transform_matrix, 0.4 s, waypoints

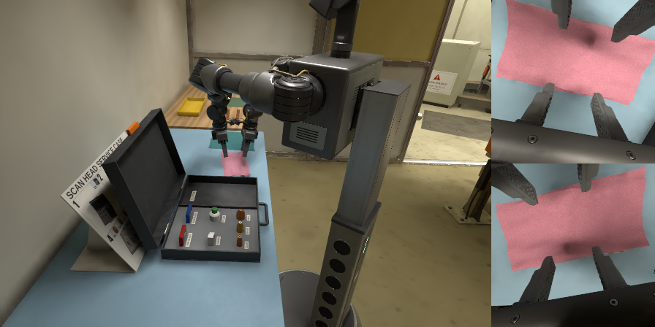R 466 -78 69, 13 12 -98, 70 -72 0, 52. L 532 -16 69, -12 -12 -98, -70 71 0, 52. Base. Camera -294 965 697, 51 -72 -47, -80 -60 3
right matrix: 0.704 0.699 0.126 0.466 0.688 -0.715 0.123 -0.078 0.175 0.000 -0.984 0.069; gripper: 0.052
left matrix: -0.701 -0.703 -0.122 0.532 -0.692 0.711 -0.125 -0.016 0.175 -0.003 -0.985 0.069; gripper: 0.052
base: 0.000 0.000 0.000

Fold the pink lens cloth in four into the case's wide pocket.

right matrix: 0.707 0.697 0.122 0.463 0.687 -0.718 0.117 -0.080 0.169 0.001 -0.986 0.014
left matrix: -0.701 -0.703 -0.120 0.528 -0.692 0.711 -0.125 -0.019 0.173 -0.004 -0.985 0.014
